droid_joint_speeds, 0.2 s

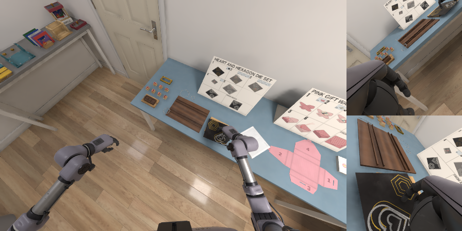R joints -14 23 107 27 -54 -8, 408 -358 28, 1 0 -100, 98 22 1, 51, tips 14 1 124, 24 89 125, 5 43 74, -11 40 66, -27 38 59. L joints -28 55 129 53 -51 -12, 350 339 137, 0 0 -100, -76 64 0, 9, tips 15 -29 124, 22 -63 126, 5 -43 74, -11 -40 66, -27 -37 59. Torso joints 621. Base. Head -3 66. Camera 220 -3 831, 41 -2 -91, -5 -100 0

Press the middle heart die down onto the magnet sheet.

[0.03, -0.02, -0.02, -0.01, -0.01, -0.01, 0.62, 0.004, 0.006, 0.003, 0.000, 0.000, 0.000, 0.000, 0.000, 0.000, 0.000, 0.000, 0.000, 0.000, 0.000, 0.000, 0.00, 0.01, 0.00, 0.00, 0.01, 0.00, 0.90, 0.000, 0.000, 0.000, 0.000, 0.000, 0.000, 0.000, 0.000, 0.000, 0.000, 0.000, 0.000, 0.000, 0.000, 0.000, 0.000, 0.000, 0.000, 0.00, 0.00, 0.00]
